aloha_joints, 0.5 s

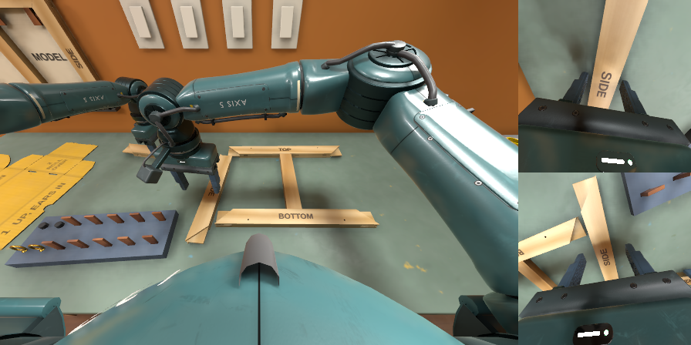R joints 102 -10 -97 80 -77 83 -84, 373 144 883, 1 0 -100, 13 99 0, 72. L joints 100 40 -117 64 -74 75 -79, 579 335 820, 0 0 -100, -99 15 0, 58. Torso joints 289. Base. Head 0 47. Camera 109 0 1216, 68 0 -73, 0 -100 0
[1.748, 0.695, -2.045, 1.109, -1.286, 1.314, -1.380, 0.53, 1.782, -0.182, -1.700, 1.399, -1.349, 1.447, -1.461, 0.65, 0.289, 0.000, 0.000, 0.000, 0.000, 0.822]

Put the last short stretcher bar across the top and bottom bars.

[1.744, 0.696, -2.045, 1.112, -1.289, 1.309, -1.384, 0.18, 1.782, -0.182, -1.700, 1.399, -1.349, 1.447, -1.461, 0.65, 0.289, 0.000, 0.000, 0.000, 0.000, 0.821]
